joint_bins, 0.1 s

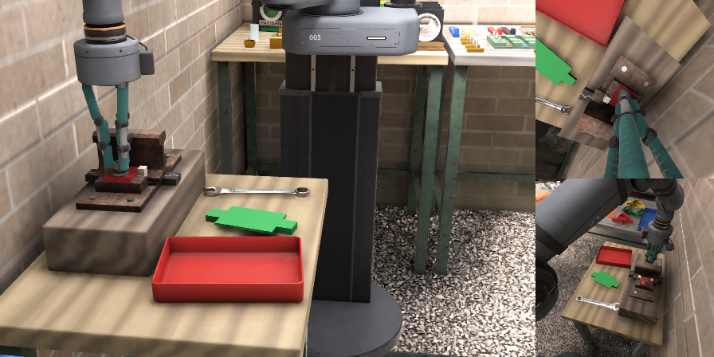R joints 33 -4 57 68 -18 65 -124, 598 -318 146, -1 0 -100, 97 -22 -1, 18. Torso joints 804. Base. Camera 1583 81 521, -92 -14 -37, -14 99 -1

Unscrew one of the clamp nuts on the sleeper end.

128 128 128 128 128 129 123 24 128 128 128 128
